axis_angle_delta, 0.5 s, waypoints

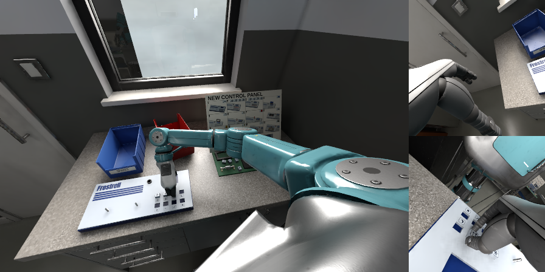R 388 -113 45, -4 2 -100, -89 45 5, 5, tips 15 33 124, 16 60 126, 7 45 62. L 419 320 352, 0 0 -100, -100 0 0, 96, tips 15 12 123, 21 -106 124, 4 -106 125. Base. Head -37 41. Camera 104 -50 566, 60 -45 -66, -60 -80 0

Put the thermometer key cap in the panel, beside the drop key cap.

right position: 0.1 -0.1 1.1; rotation: 0.14 -0.99 0.09 0.4; gripper: 1.3; thumb: 0.0 -0.6 0.0; index: 0.0 0.6 0.0; middle: 0.0 -0.1 0.7
left position: 0.0 0.0 -0.1
base: 0.0 0.0 0.0
head: 0.5 -0.1
